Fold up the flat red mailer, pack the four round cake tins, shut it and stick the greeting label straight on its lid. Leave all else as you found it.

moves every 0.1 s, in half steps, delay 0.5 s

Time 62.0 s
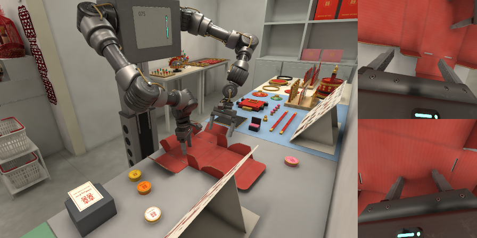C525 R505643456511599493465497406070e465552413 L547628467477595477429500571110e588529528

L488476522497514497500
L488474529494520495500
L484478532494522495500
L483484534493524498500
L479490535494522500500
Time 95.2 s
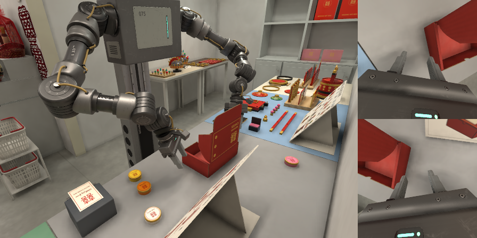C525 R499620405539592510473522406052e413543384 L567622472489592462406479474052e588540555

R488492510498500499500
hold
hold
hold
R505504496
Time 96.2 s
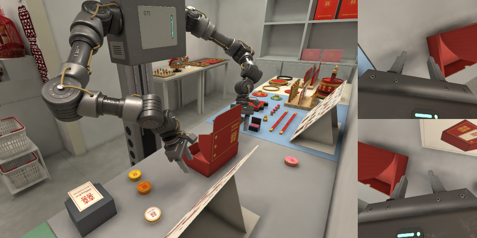C525 R505621399539592510473521406052e418543379 L573622466489592463406478474052e593540550

R461476459495504504500 L501444510503498497500
R439462443491504505500 L501414516503496495500
R427456438490504507500 L501404516502496493500
R426454432490506507500 L512402505504498493500
R429454429490506507500 L530410489505498494500
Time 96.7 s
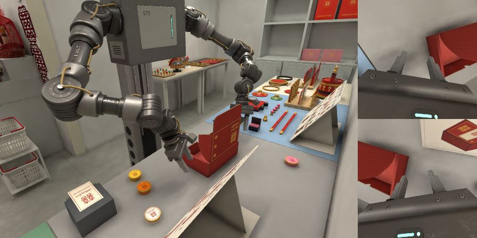C525 R503620399538592509472521406056e417542379 L572620467489592463406479474057e594539551

R431456429490506507500 L554436463505496494500
R429458429492506507500 L569468444505496494500e511466445
R430456431492506507500 L576490434504496493500e504476436
R433458434492506507500 L577502429504496493500
R445466449492504507500 L577508429504496493500
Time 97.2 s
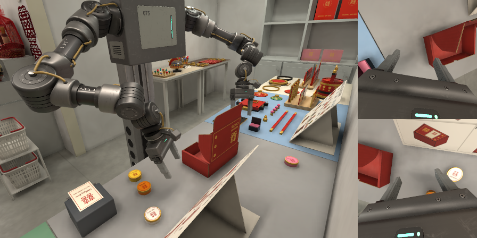C525 R486609383534594499467511406084e404531374 L575598468496594465406485471084e600528549

R460476462493502506500 L577510429504496493500
R479486479497502503500 L581510428503496491500
L579512429503496491500
L578510431504496493500
L571508435504498493500
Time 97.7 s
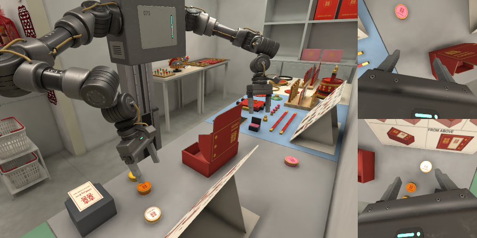C525 R470599366528595491462502407084e391519373 L593594453502595469406491467084e600522534

L557506448502498493500
L543504462500498494500
L523504481
hold
hold
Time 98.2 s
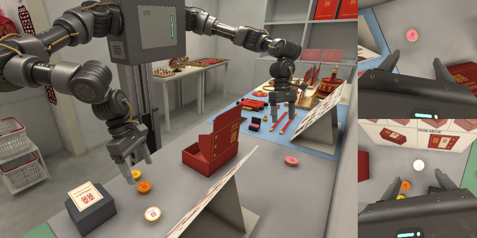C525 R467597364527596489461500408084e389518373 L612597436508596472407497464084e595519513

hold
L500500500
R498504499 L500504500
R498514499e501508498 L500514500e501508498
R500530500e501524498 L500530500e501526498
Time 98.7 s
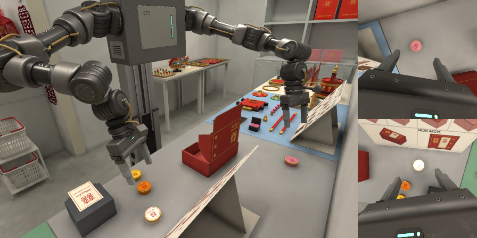C525 R467597364527596489461500408084e389518373 L618597430510596473407500464084e592517506

R501546502e502542499 L500544500e499542498
R500554500e501548502 L500554500e497548497
R500550500e500546500 L500550500e497546497
R500542500e500542500 L500544500e499544498
R500538500e500540500 L500538500e500540500
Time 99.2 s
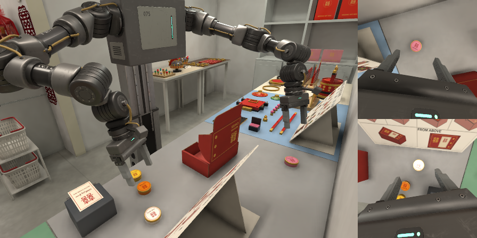C525 R467600363527596489461500408084e389520372 L618600430511596473407500464084e592519505

R500538500e500540500 L501538502e500540500
R500538500e500538500 L500538500e500538500
R500538500e500538500 L500538500e500538500
R500536500e500538500 L500536500e500536500
R500534500e500536500 L500534500e502536499
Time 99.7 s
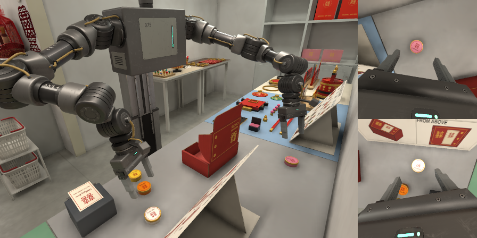C525 R467612364527596489461500408084e389531373 L618612430511596473407500464084e592531505

R500526500e499532498 L500526500e504532501
Re499518498 Le504518501
hold
hold
hold
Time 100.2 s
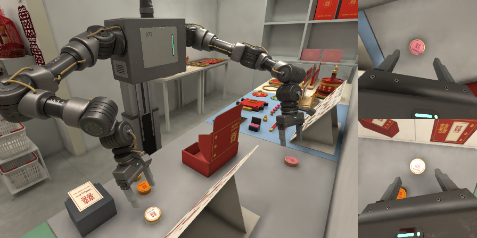C525 R467622363527596489461500408084e389540373 L618622430511596473407500464084e592540505

hold
R504526499500500500492
R512552497
R517572495
R519576494
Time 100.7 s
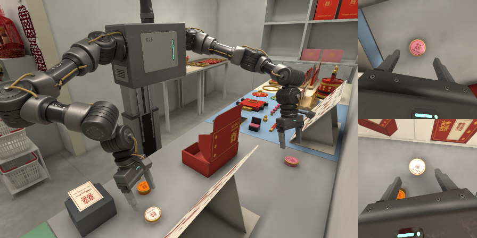C525 R467623363527596489461500408084e389543372 L618623430511596472407500464084e592542505

R515566495
R513550496
R507528496
hold
R500500500
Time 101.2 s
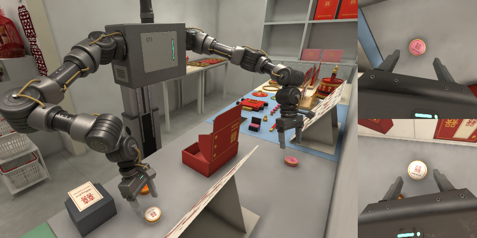C525 R470636362527596489461500408076e393550374 L618623430511596473407500464084e592542505

R501498502500498500476
hold
hold
hold
hold
hold
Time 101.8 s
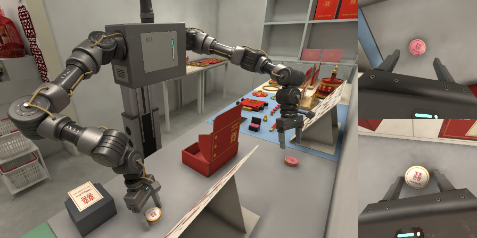C525 R472643362527596489461500408076e395554375 L618623430511596473407500464084e592542505

R500496500
R500474500
R500444500502498499500
R501418504504496499500
R505408515504496499500
R517414535504496499500
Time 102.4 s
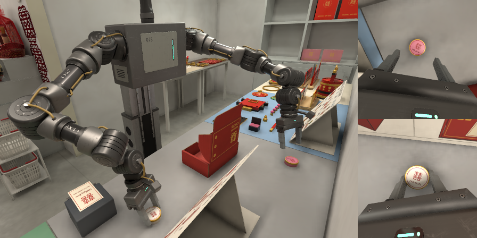C525 R472642362527596489462500407055e395554374 L618623430511596473407500464084e592542505

R525430557504496499500
R535458577506494498500e532494488
R541482590e543508489
R543498596506496498500e552518493
R543502596505494496500e558512493
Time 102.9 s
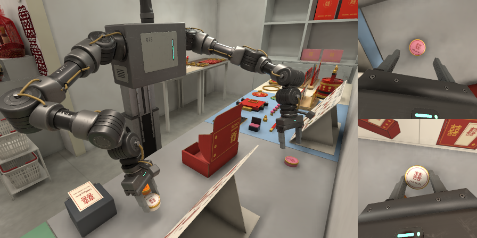C525 R473624365528596492465503407055e394546372 L618623430511596473407500464084e592542505

R540504594e566500489
R541502596504494499500e578498489
R542502598506494498500e584500494
R541502596506494498500e591500498
R540502592504496499500e598496500
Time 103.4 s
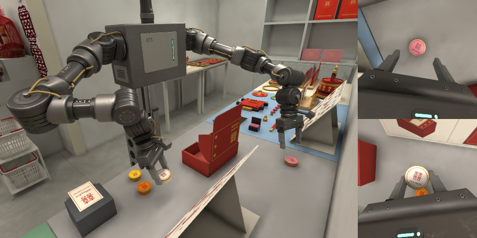C525 R483619387530595497469507405055e405547370 L618623430511596473407500464084e592543505

R538502585504496499500e595496505
R529502569504496499500e576500511
R521502550e557498508
R510500526e535494504
hold
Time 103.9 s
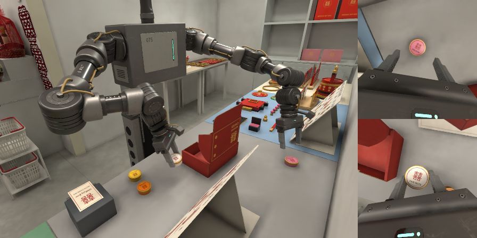C525 R493620410532595501473511404055e427547368 L618624430511596473407500464084e592543505

hold
hold
hold
hold
hold
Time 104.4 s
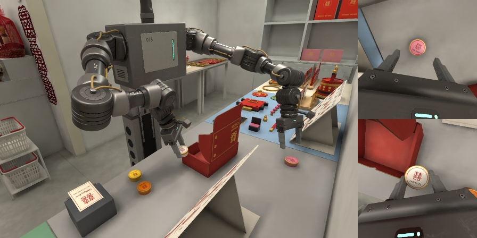C525 R498620421532595503474512404055e440546370 L618624430511596473407500464084e592543505

R500498500 L501498502
hold
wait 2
R523498520499500498500e538496508
R548500542499502496500e583486519
R571500558496504495500e617488536
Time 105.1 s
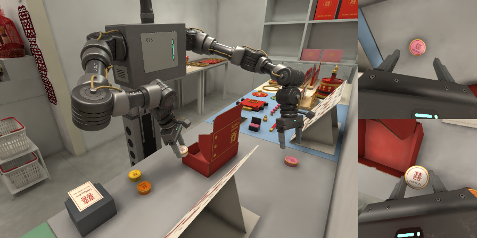C525 R497620421532595504474512404055e439546370 L618623430511596473407500464084e592542506

R585504562495508497500e631486547
R589518549494510500500e626484559 L501500502
R588536522489512505500e608494562
R574558495488512510500e575516557
R556572477489512512500e548532548 L499504498500500500492
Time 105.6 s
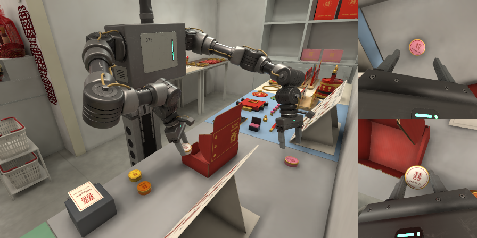C525 R505620428534594502473512404055e453544373 L618623430511596473407500464084e592542506

R534570475492510509500 L503526495
R522556483 L503550491
R512536490 L504568486502500499500
R507526494 L507574481
R503518497 L504570484
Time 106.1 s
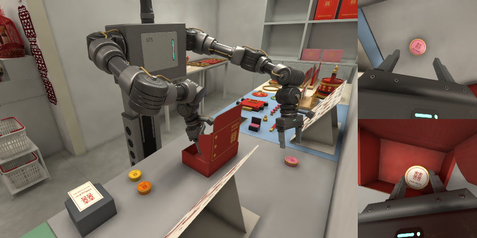C525 R525631432529595491464502407055e477545388 L618623431511596472407500464084e592543506

R501514498 L505554488
R502506499 L506524492e433508434
R500502500 Le463500465
hold
R501500502500500500509 L500500500500500500476
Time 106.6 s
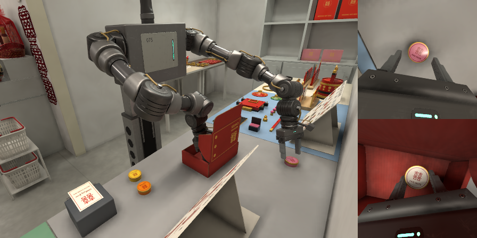C525 R529641430527596489462500408055e477551390 L619639427510596473407500464076e581549493

R501500502
hold
hold
L500498500
hold
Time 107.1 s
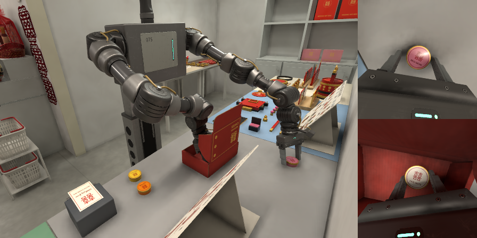C525 R529642429527596489462500408055e476552391 L620642426511596473407500464076e573550485

R498496501 L501496502e511498507
R493478504 L498476501e545488539
R487458506 L500452500499500502500e567476557
R479440514501496498500 L499422502497502503500e577464569
R464430525505492494500 L489406512499504504500e569460571
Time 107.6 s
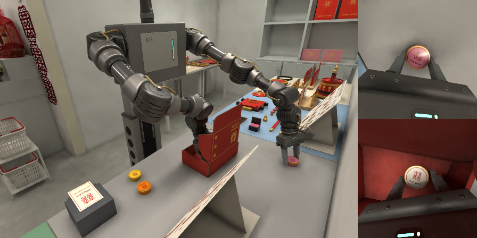C525 R529642429527596489462500408064e476552391 L620642426511596473407500464055e573550485

R449428524510490491500 L472404525499504504500e566466581
R431440512513488488500 L452422543499504502500e562478596
R420456490512488490500 L433450564499504502500e553494603
R417474466508490498500 L420478576499506504500e540510601
R417486445505492503520 L415494579498506507500e530518593
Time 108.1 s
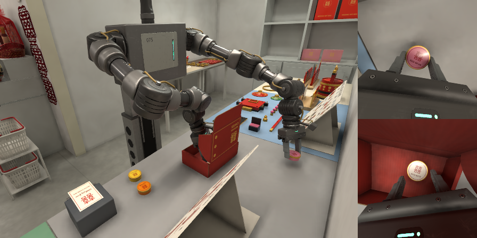C525 R525631432529595491464502407064e476546387 L620629427509596472406498465055e587544498

R419496438504494505500 L415502579498504507500
R416500435504496507500 L414504582500504506500
R414502436501502510500 L413502580500504506500e512506569
R414504436498508513500 L411502580500504506500e512494563
R414506436496510516500 L411502580500504506500e510494555
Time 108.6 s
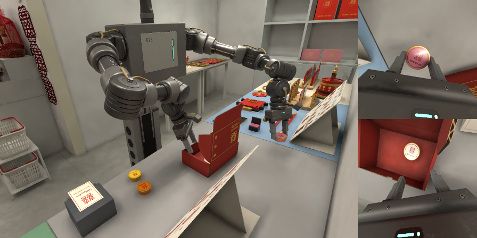C525 R506620428534594502473511404064e455541373 L604617442506595470405496468055e599543522

R413506438497510518500 L408506575500506506500
R412506436497510518500 L402508564500506506500e502506527
R412508436497510518500 L396510550500504506500e500498500
R415508440499510517500 L393510534499504504500
R426506447498510515500 L400510521499504504500
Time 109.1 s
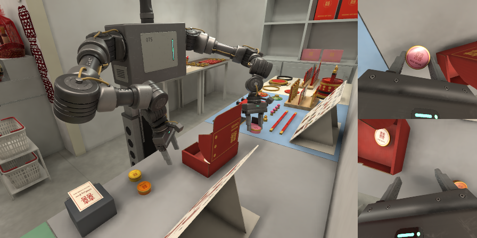C525 R485621412526597501469509405084e429537366 L583617461502595469404492471055e602544539

R441504457497508511500 L420508513501504504500e493506456
R463504473498504509500 L450506507501502504500e497492461
R484502488 L478502502e500490479
L494502502e501498496
hold
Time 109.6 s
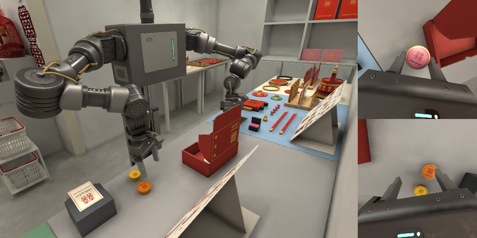C525 R464623397512599498461503408084e409533365 L558619473497594467404489475055e602547539

hold
L479500477498500499500
L457500452498498499500e482494418
R499500498 L439502428497496497500e468488378
L438504418496494495500e455486367
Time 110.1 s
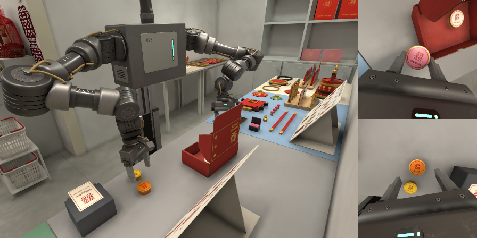C525 R459623393508600497459500409084e405532366 L551620473496595468404487476055e601546534

L451520412500490492500e444486368
L477536415505488490500e439490387
L504558428509486489500e445508418
R501504502500500500492 L521572444511488488500e454528449
R502526501 L525568465508492491500
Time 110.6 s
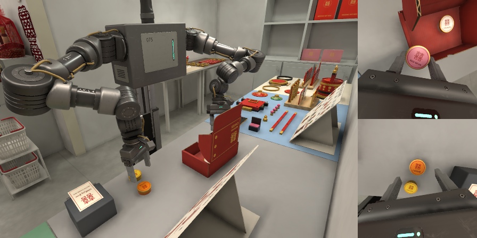C525 R459623393508600497459500409084e405532366 L541620461498594466404489474055e595545513

R503552503e509526503 L517554478
R503570503 L509538489
R502576501 L505526494
R502568501498500499500 L503518497
R504552499 L501514498
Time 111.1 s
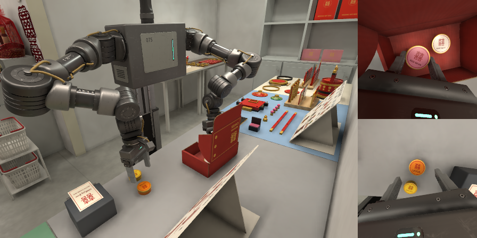C525 R459625393508600497459500409083e406533366 L541634444510596473407500464055e583548495

R502528499
L500502500
hold
R500498500500500500477 L500500500500500500509
hold
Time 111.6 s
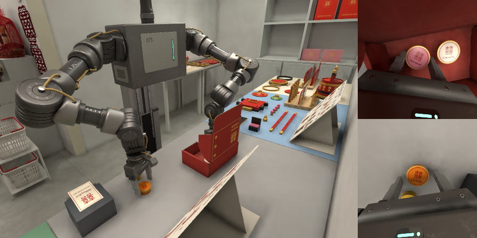C525 R460642393508600496459500409076e408542368 L543641442511596473407500464055e582552496

hold
hold
hold
hold
R501494502 L499494502
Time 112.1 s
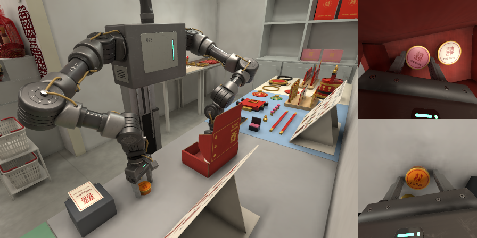C525 R460643393508600496459500409060e408543368 L543642442511596473407500464055e582552496

R501470502501498498500 L497472509
R502442501502496493500 L491446519
R505418503502496491500 L481426535495506506500
R512406511501494489500e481446491 L472418548488510510500e540458530
R533412528501494489500e513454488 L484430565489514512500
